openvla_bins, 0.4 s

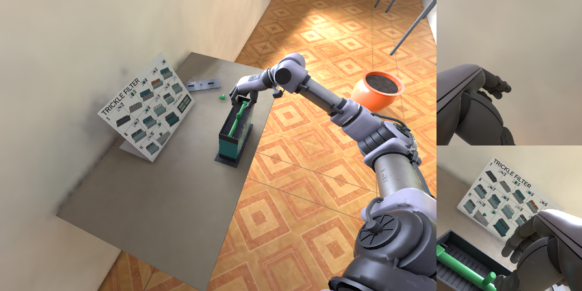R 87 -153 747, -16 56 81, -94 -35 5, 26, tips 15 26 124, 22 68 125, 5 67 125, -11 41 66, -27 37 59. L -530 379 359, -36 46 81, 83 56 4, 96, tips 15 12 123, 26 -105 124, 5 -106 125, -16 -106 122, -40 -102 103. Base. Head -46 57. Camera 1577, 0 -54 -84

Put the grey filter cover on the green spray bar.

128 128 128 128 128 128 69 128 128 128 128 128 128 128 128 128 128 128 128 128 128 128 128 128 128 128 128 128 255 128 128 128 128 128 128 128 128 128 128 128 128 128 128 128 124 98 137 128 128
